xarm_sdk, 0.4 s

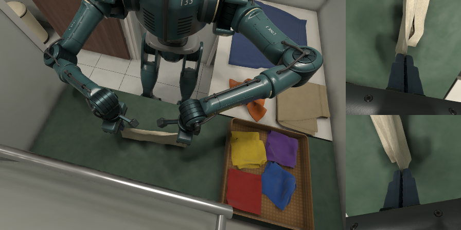R 486 -123 899, 8 -1 -100, 100 -6 8, 2. L 482 132 925, 6 0 -100, -100 5 -6, 2. Base. Camera 638 89 1530, -36 -2 -93, -17 99 5
right.set_servo_cartesian([486.1, -122.5, 899.1, 175.6, 0.3, 86.7])
right.set_gripper_position(17)
left.set_servo_cartesian([482.4, 131.8, 925.2, -176.4, 0.1, -92.9])
left.set_gripper_position(15)
base.move(0.0, 0.0, 0.0)

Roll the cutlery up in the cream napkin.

right.set_servo_cartesian([483.7, -123.0, 899.3, 175.1, 0.2, 86.7])
right.set_gripper_position(42)
left.set_servo_cartesian([478.2, 132.1, 924.5, -176.1, 0.0, -92.9])
left.set_gripper_position(0)
base.move(0.0, -0.1, 0.0)
